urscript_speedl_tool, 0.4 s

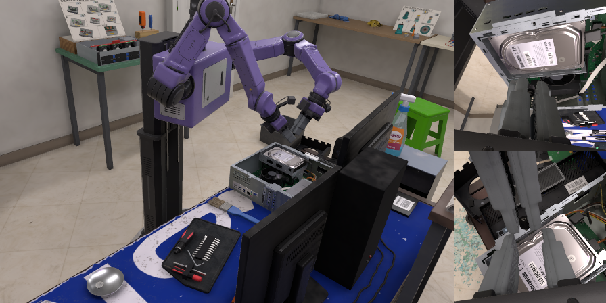R 275 610 1235, 62 74 26, 38 0 -92, 29. L 303 590 1248, -46 87 -19, 39 0 -92, 9. Base. Camera 1532, 3 49 87, 100 -7 0

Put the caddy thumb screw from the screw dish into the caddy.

speedl(in_tool([-0.022, 0.143, -0.085, -0.38, -0.26, 0.55]), a=5) # right
rq_move(174) # right
speedl(in_tool([0.012, -0.001, 0.011, -0.10, 0.15, -0.33]), a=5) # left
rq_move(238) # left
set_base([0.000, 0.000, 0.000])
